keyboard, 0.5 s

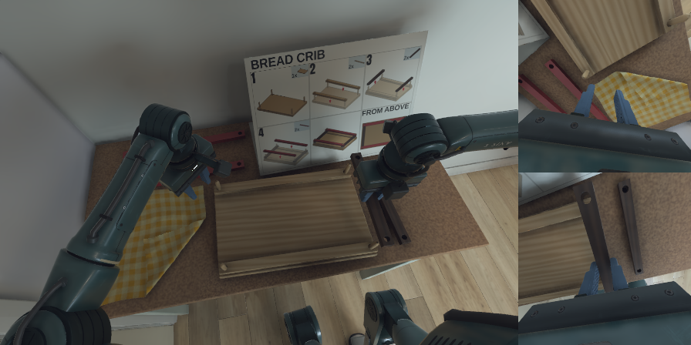R 230 538 235, 0 100 0, 99 0 13, 21. L -151 523 254, 0 100 0, -58 0 -81, 36. Base. Camera 639, -3 88 48, 100 3 0

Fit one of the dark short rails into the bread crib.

R> a9 f3 s1 x21
